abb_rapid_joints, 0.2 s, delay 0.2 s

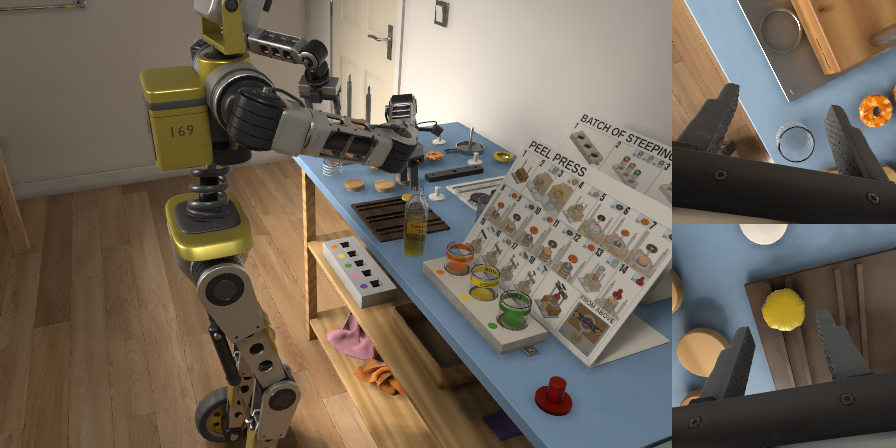R joints 69 -2 -78 62 -122 87 -117, 508 54 67, 14 -1 -99, -2 -100 0, 52. L joints 94 78 -100 128 -117 90 -77, 383 367 170, 26 32 -91, 78 -62 0, 72. Torso joints 470. Base. Camera -163 -1164 716, 31 81 -49, 93 -35 0
T_ROB_R: MoveAbsJ [68.6,-2.4,-78.4,62.1,-122.0,87.1,-116.5], vmax, fine, tool0;
T_ROB_R: g_MoveTo 52.4;
T_ROB_L: MoveAbsJ [93.9,77.7,-99.5,128.3,-116.6,90.3,-76.8], vmax, fine, tool0;
T_ROB_L: g_MoveTo 72.1;
Set_torso [470.2];
Set_base [0.0,0.0,0.0];

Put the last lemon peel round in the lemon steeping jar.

T_ROB_R: MoveAbsJ [67.4,-3.0,-79.3,59.6,-122.7,84.7,-117.6], vmax, fine, tool0;
